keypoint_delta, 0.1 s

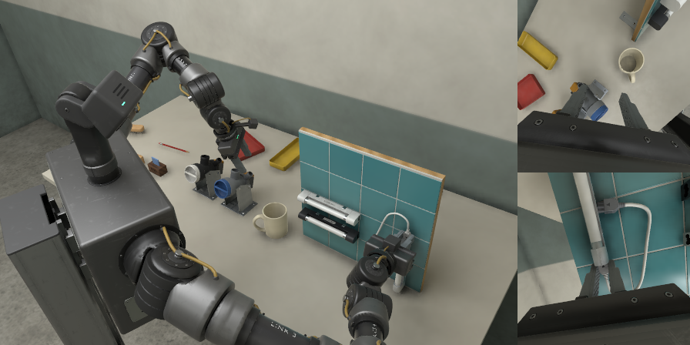R 298 868 817, 62 22 75, -77 0 64, 17. L -120 828 1146, 29 94 15, -23 22 -95, 59. Base. Camera 1081, -6 61 79, 100 9 0

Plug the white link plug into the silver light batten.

R503502501487500510513500488 L501500500 B500500500
